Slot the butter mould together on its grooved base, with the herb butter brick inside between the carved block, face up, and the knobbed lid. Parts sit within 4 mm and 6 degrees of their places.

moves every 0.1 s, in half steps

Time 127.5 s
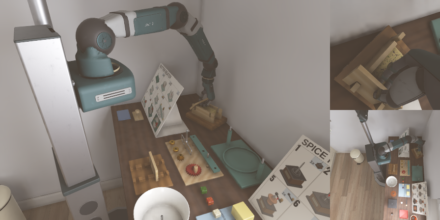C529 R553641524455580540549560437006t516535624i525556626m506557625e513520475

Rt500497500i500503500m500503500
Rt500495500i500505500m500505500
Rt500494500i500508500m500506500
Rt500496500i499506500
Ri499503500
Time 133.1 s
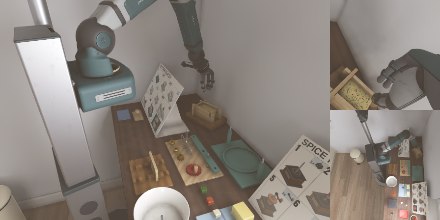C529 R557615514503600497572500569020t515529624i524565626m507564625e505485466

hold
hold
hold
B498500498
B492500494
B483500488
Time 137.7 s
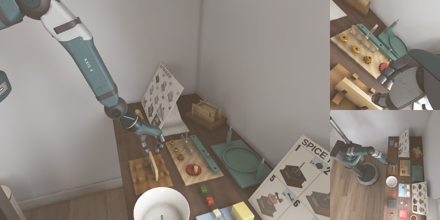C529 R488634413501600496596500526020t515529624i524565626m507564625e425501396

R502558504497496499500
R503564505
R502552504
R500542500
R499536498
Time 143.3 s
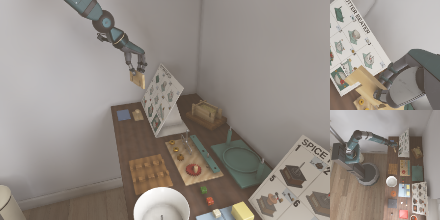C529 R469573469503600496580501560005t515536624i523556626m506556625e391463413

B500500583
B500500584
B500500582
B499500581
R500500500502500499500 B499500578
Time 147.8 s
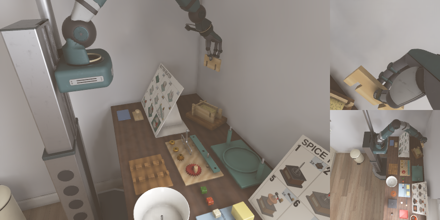C529 R562573514502600495588500547005t515536624i524556625m506556625e475463472

R502514499492490502500 B500500500
R503526501483480502500
R503536501479474502500
R504538500479470502500
R502540499479470502500
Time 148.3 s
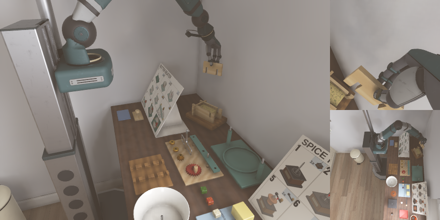C529 R562582513504597478575512565005t515536624i524556625m506556625e481469475

R503540501479468504500
R503540501479468504500
R504540498479468504500
R504540498481468503500
R502540499481468503500
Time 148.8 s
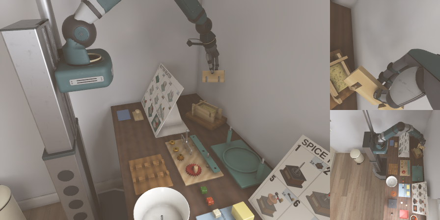C529 R563592512509593463554526580005t515536624i524556625m506556625e486475478

R502540499482466505500
R502540499482466505500
R503540496482466505500
R503540496483466506500
R501542497485466505500
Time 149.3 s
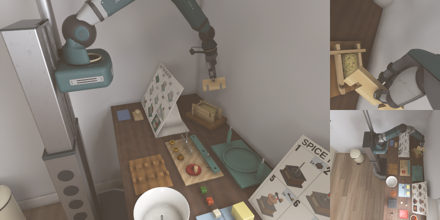C529 R564602511518586453526542587005t515536624i524556625m506556625e491484481

R501542497485466505500
R501540497485466505500
R503540496486466507500
R503540496488466506500
R502540495488464506500
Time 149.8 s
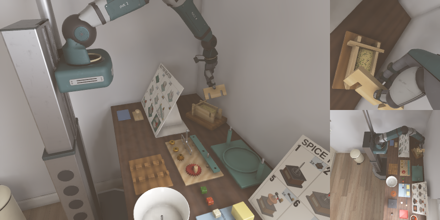C529 R565613510529581449496554584005t515536624i524556625m506556625e496494484

R500540496488464508500
R500542496488464508500
R502540495490466507500
R504540494490466507500
R504540494491464509500
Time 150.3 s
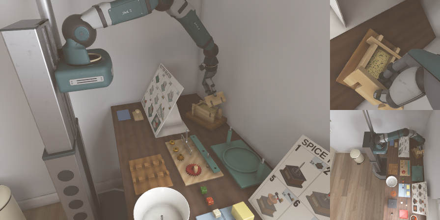C529 R566624509539579452465561572005t515536624i524556625m506556625e499504486

R502540495491464509500t503514496i498491497m500492496
R502532495493472508500
R503522496496480506500
R501512497497488504500
hold
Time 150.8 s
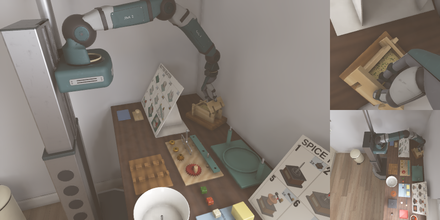C529 R567630508544579457448561560005t516535625i524555626m507556625e501513487

hold
R500500500
R500502500
R500510500500502500500
R500520500502504499500
R500526500t502515495m499494497
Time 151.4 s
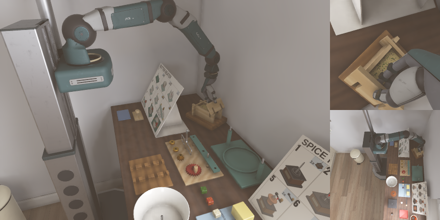C529 R567633508543579457450561561005t516535625i524555626m507556625e502515487

R500528500
R500532500
R500532500
R500522500
R500508500
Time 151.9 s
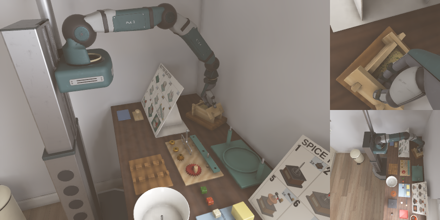C529 R567640508543579457450561561005t516535625i524555626m507556625e503522487

hold
hold
Rt501511497i498494498m500495498
Rt500504499i499498499m500498499
Rt500499500i500501500m500501500
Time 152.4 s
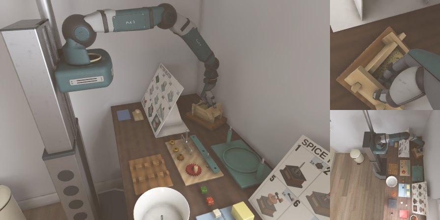C529 R567640508543579457450561561007t516534625i524556626m507556625e503522487

R500500500500500500500t500497500i500503500m500503500
Rt500495500i500505500m500505500
Rt500493500i500509500m500508500
Rt500497500i500506500m500506500
hold
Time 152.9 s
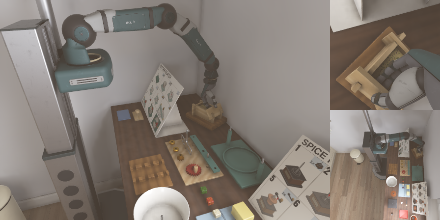C529 R567640508543579457450561561021t516529625i524564626m507565625e503522487

hold
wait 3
R504494503
R507490505
R511488508
R510490506
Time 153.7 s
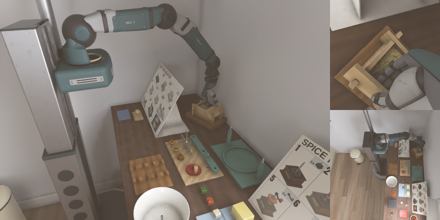C529 R569638510543579457450561561020t516529625i524564626m507565625e502522487

R511490499
R510490493
R507492492
R504496496500502500500
R503498496
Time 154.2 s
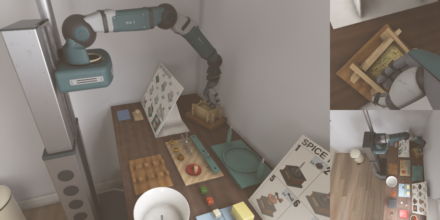C529 R570637508543579456450561562020t516529625i524565626m507565625e503522487

R501498497
R496492502
R486482507500498500500
R465474515500494500500
R446468521500492500500
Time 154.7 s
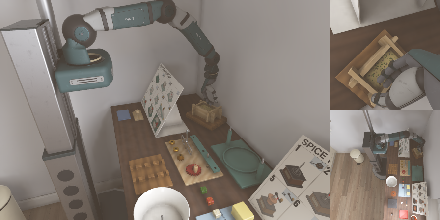C529 R566633511544579458449561560020t516529625i524565626m507565625e502516488

R444470522500492500500
R453476517500492500500
R474486511
R490496503
R498500501
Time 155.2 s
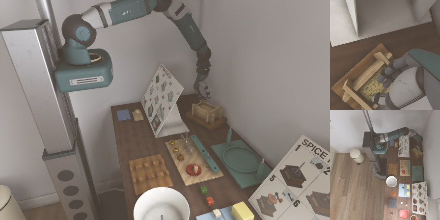C529 R557628514546579460446561558020t516529625i524565626m507565625e498506490

hold
hold
hold
R504500496500512500500t499489500i500511500m500511500
R507500492502526499500t499477500i500521500m499521500
R508498489502534499500t500472500i500526500m499527500
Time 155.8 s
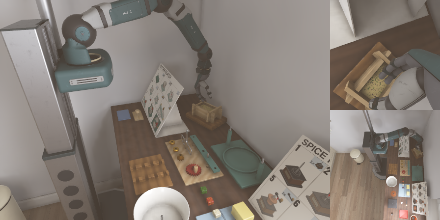C529 R558628513541579455454561565050t515514625i524579626m506580626e498506490

R510498488502536499500t500480499i500520499
R510498488502536499500
R509500487502536499500
R509500487502538499500i500501500
R509498487504538498500
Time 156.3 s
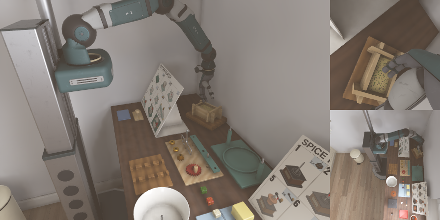C529 R560628509524580445479559578079t515500624i524595625m506594625e500508488

R509498487504538498500
R509498487503538501500
R509500487503536501500
R509500487504536498500
R511498486504536498500
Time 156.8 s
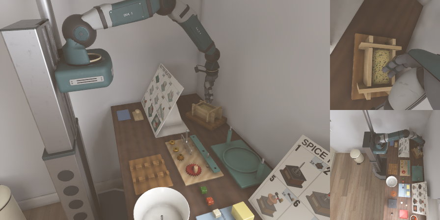C529 R562628505505582443507557582079t515499624i524595625m506594625e501508485

R511498486504538500500
R511498486504538500500
R509498487504538500500
R508498485504536500500
R510498484504536500500
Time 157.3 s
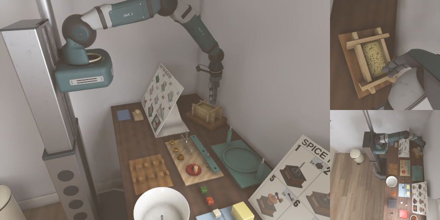C529 R563627502486584447535554577079t515499624i524595625m506594625e503509481

R510498484504536500500
R510498484504538500500
R510498484504538500500
R510498484504536500500
R507500483504536500500
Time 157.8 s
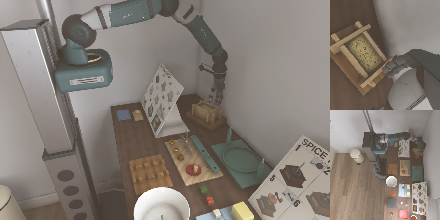C529 R565627498469586458559552562079t515499624i524595625m506594625e504509478

R507500483504538500500
R507498483504538500500
R509498482504536498500
R508498485504532498500
R504500487504528498500
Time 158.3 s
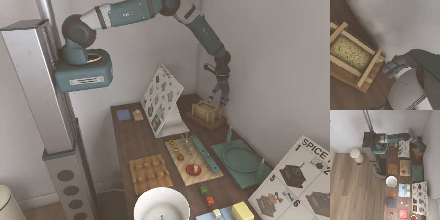C529 R567627494459587474577549542079t515499624i524595625m506594625e505508474

R503500492502516499500
R501500497
hold
hold
R500522500500500500500
R500544500
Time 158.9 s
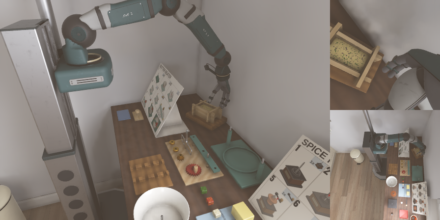C529 R567628494458587476579548538079t515499624i524595625m506594625e506509473

R498550501
R498542501
R495526503
R496508504
R495500507
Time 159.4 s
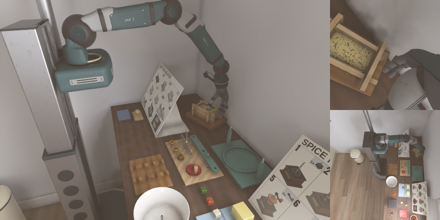C529 R566637494457587476579549538079t515499624i524595625m506594625e507516474

R493500508
R493500508
R495500507
R495500507
R493500508
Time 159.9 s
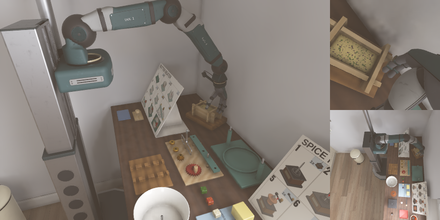C529 R565637496458587476579548538079t515499624i524595625m506594625e506515475

R493500508
R494498505
R500494500
R505490493
R507478492
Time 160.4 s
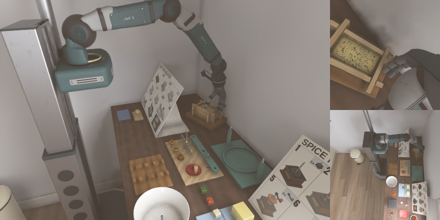C529 R564636497458587476579548539079t515499624i524595625m506594625e506514476

R505466493
R503458496
R502456499
R502472499
hold
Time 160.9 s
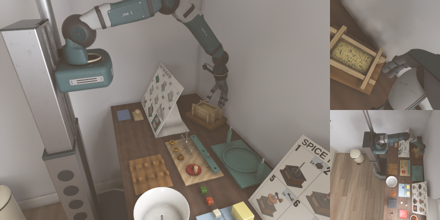C529 R565627496458588476579548538079t515499624i524595625m506594625e505506475

hold
R500500500
hold
Rt500499500i499502500m500495499
Rt500495500i496505500m499477492
Rt500491500i493509499m499456472
